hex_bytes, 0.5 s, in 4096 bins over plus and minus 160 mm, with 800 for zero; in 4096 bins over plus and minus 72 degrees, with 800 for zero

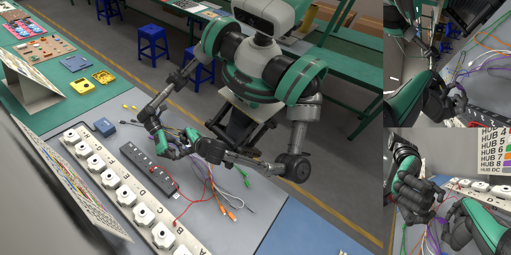R 2 701 480, 81 57 -10, -12 -1 -99, 2, tips 17 33 108, 19 55 111, 7 45 63, -10 42 56, -22 42 51. L -4 647 477, -67 73 11, -14 2 -99, 14, tips 17 -27 107, 17 -67 108, 6 -43 74, -10 -40 66, -21 -39 59. Base. Camera 796, 4 74 67, 100 -6 0

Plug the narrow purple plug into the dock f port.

800800800800800800FFF8008008008008008008008008008008008008008008008A77BD88A7A47C77D0DC4800800800800800800800800800800800800800800800800800800
